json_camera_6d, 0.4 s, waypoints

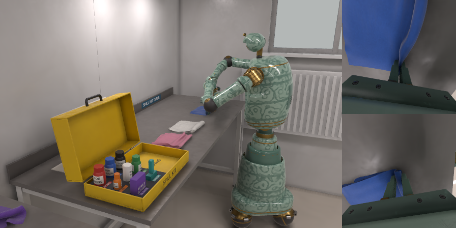R 352 -54 2361, 18 96 21, 86 -5 -50, 16. L 275 -8 2228, -3 95 31, 89 17 -43, 5. Base. Camera 667, -1 -96 -30
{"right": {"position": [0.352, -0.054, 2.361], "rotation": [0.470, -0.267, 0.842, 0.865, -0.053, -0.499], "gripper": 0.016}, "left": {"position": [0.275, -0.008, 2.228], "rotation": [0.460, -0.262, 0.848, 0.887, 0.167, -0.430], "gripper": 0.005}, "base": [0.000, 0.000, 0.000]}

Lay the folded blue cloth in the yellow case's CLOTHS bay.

{"right": {"position": [0.352, -0.052, 2.362], "rotation": [0.469, -0.266, 0.842, 0.827, -0.203, -0.525], "gripper": 0.015}, "left": {"position": [0.275, -0.008, 2.228], "rotation": [0.460, -0.261, 0.848, 0.887, 0.165, -0.431], "gripper": 0.002}, "base": [0.000, 0.000, 0.000]}
